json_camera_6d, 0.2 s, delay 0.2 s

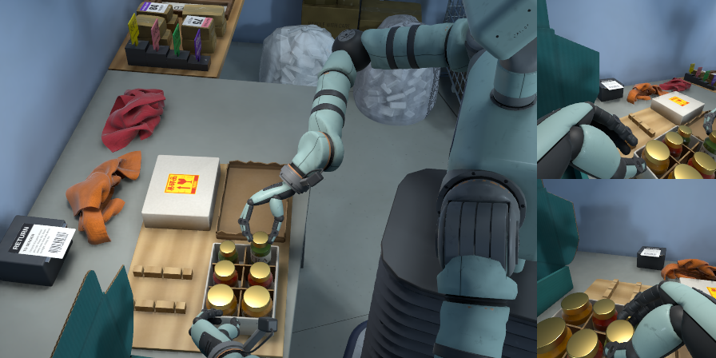R -15 112 1165, -10 99 2, -99 -11 13, 26, tips 13 20 104, 18 58 105, 3 59 105. L -70 228 976, 28 -7 96, 94 24 -26, 14, tips 13 -26 105, 18 -53 105, 4 -53 106. Base. Camera 1037, -1 -70 -72
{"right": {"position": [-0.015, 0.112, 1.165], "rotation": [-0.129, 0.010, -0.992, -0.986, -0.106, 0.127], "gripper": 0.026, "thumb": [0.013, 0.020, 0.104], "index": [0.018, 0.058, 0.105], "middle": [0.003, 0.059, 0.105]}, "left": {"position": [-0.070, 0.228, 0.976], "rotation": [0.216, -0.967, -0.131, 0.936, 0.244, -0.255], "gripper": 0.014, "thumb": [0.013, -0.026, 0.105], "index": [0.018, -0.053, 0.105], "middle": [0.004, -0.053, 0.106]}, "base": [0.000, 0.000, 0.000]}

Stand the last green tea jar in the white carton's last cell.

{"right": {"position": [-0.015, 0.135, 1.188], "rotation": [-0.129, 0.010, -0.992, -0.986, -0.106, 0.128], "gripper": 0.011, "thumb": [0.013, 0.023, 0.104], "index": [0.018, 0.056, 0.105], "middle": [0.003, 0.058, 0.105]}, "left": {"position": [-0.069, 0.227, 0.976], "rotation": [0.217, -0.967, -0.132, 0.936, 0.244, -0.255], "gripper": 0.015, "thumb": [0.013, -0.026, 0.105], "index": [0.018, -0.053, 0.105], "middle": [0.004, -0.053, 0.106]}, "base": [0.000, 0.000, 0.000]}
